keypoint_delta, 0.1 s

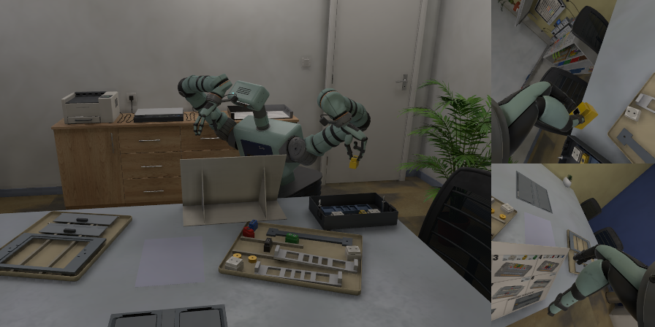R -155 393 1625, 0 100 0, -66 0 -75, 81, tips 13 -10 103, 18 89 104, 3 90 105. L 363 406 1306, -1 100 1, -90 -1 43, 3, tips 13 -29 104, 13 -52 105, 5 -37 53. Base. Camera 742, 0 31 95, 100 0 0

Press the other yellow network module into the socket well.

R496501501501500499501500499 L496499501505499497497499501t505465479i509537477m500500500 B523467544
